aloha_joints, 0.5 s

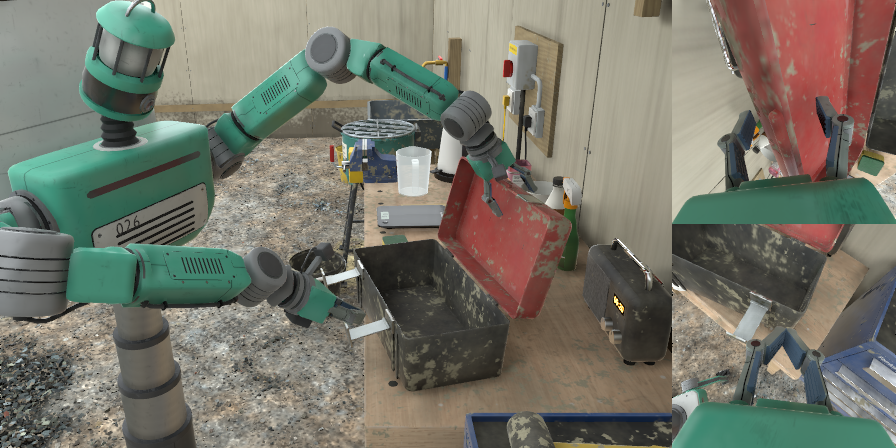R joints 107 25 63 108 52 20 -123, 547 33 1058, 42 70 -58, 86 -52 0, 0. L joints 135 19 19 71 -61 -54 -20, 699 432 1165, 39 36 -85, -62 -58 -53, 73. Torso joints 370. Base. Camera 1018 -780 1630, -49 78 -39, 86 52 -4
[2.350, 0.338, 0.331, 1.239, -1.070, -0.943, -0.341, 0.63, 1.872, 0.438, 1.106, 1.883, 0.906, 0.357, -2.151, 0.00, 0.370, 0.000, 0.000, 0.000]

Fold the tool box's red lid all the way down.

[2.450, 0.318, 0.322, 1.414, -1.103, -0.927, -0.218, 0.63, 1.872, 0.440, 1.107, 1.886, 0.905, 0.357, -2.151, 0.00, 0.370, 0.000, 0.000, 0.000]
